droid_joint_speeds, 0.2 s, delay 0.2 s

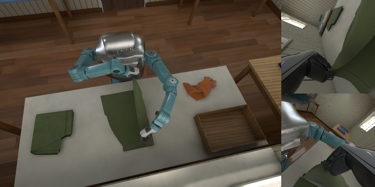R joints 134 4 -70 88 127 -75 -9, 358 116 267, -8 -2 -100, -25 97 0, 0, tips 13 45 121, 17 59 125, 4 57 125. L joints 117 32 -81 53 105 -63 -58, 763 224 149, 39 10 -92, -35 94 -5, 0, tips 16 -42 123, 21 -57 125, 4 -54 124. Torso joints 118. Base. Camera 958 165 1208, -45 1 -89, -4 100 3

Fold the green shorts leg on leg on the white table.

[0.00, 0.00, 0.00, 0.00, 0.00, 0.00, 0.00, 1.00, 0.000, 0.000, 0.000, 0.000, 0.000, 0.000, 0.000, 0.000, 0.000, 0.00, 0.00, 0.00, 0.00, 0.00, 0.00, 0.00, 1.00, 0.000, 0.000, 0.000, 0.000, 0.000, 0.000, 0.000, 0.000, 0.000, 0.000, 0.000, 0.000, 0.00]
